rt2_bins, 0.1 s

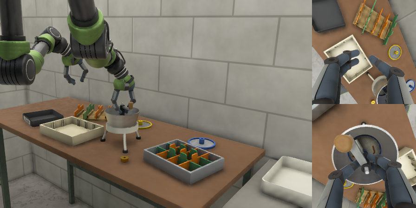R 486 242 157, -4 1 -100, -95 30 4, 11, tips 0 -13 146, 12 15 147, -12 14 147. L 390 505 254, 28 26 -92, 92 -35 18, 22, tips 0 20 145, 12 -19 146, -12 -19 146. Base. Camera -127 -809 497, 58 77 -25, 80 -59 3

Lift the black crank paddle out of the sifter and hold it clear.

0 128 128 128 128 128 128 255 128 138 121 128 120 123 128 121 123 128 128 128 128 128 128 212 128 128 128 128 128 128 128 128 128 128 128 128
